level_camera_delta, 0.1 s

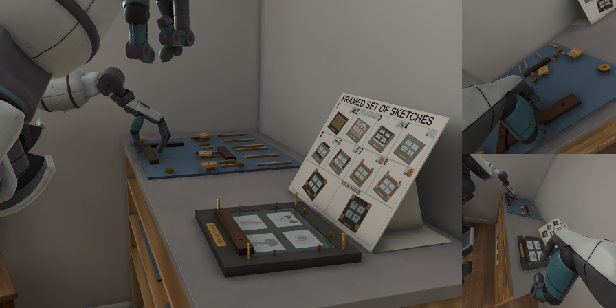R -96 44 681, 0 100 0, 38 0 93, 16, tips 24 32 133, 26 84 135, 8 55 93. L -272 386 1650, 0 100 0, -96 0 -27, 44, tips 22 -26 153, 30 -89 155, 6 -90 154. Base. Camera 427, 0 24 97, 100 0 0

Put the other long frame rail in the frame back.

R500500500500500500501t500500500m500500500 L500513500500499500500t500500500i500500500m500500500 B500500500
